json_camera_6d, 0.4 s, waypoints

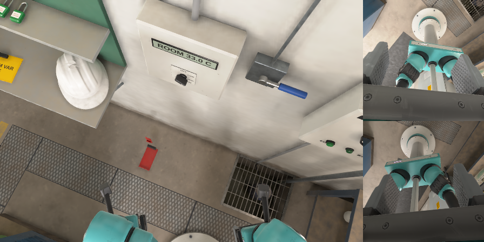R 185 278 689, 0 23 97, 98 -17 4, 81. L -152 280 733, -2 26 97, 98 -16 6, 94. Camera 2152, 2 -26 -97
{"right": {"position": [0.185, 0.278, 0.689], "rotation": [-0.179, -0.958, 0.226, 0.984, -0.174, 0.042], "gripper": 0.081}, "left": {"position": [-0.152, 0.280, 0.733], "rotation": [-0.173, -0.953, 0.251, 0.985, -0.163, 0.059], "gripper": 0.094}}

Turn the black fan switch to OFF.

{"right": {"position": [0.119, 0.190, 0.755], "rotation": [-0.308, -0.951, -0.039, 0.926, -0.290, -0.242], "gripper": 0.060}, "left": {"position": [-0.153, 0.280, 0.733], "rotation": [-0.173, -0.952, 0.251, 0.985, -0.163, 0.059], "gripper": 0.094}}
